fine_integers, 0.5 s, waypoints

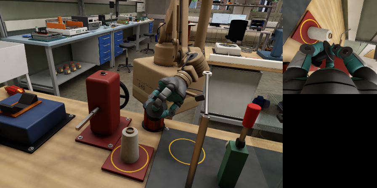R 463 443 173, 87 11 -49, 46 -53 71, 19, tips 0 -24 121, 9 5 116, -22 12 124. Camera 784 804 459, -52 -73 -45, -82 56 5
46278,44307,17262,20748,12247,12932,1858,0,-2406,12066,872,504,11626,-2160,1247,12370

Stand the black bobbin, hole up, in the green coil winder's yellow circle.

39436,51379,11792,21189,6410,16844,351,0,-1098,11355,643,286,11351,-361,-52,11071
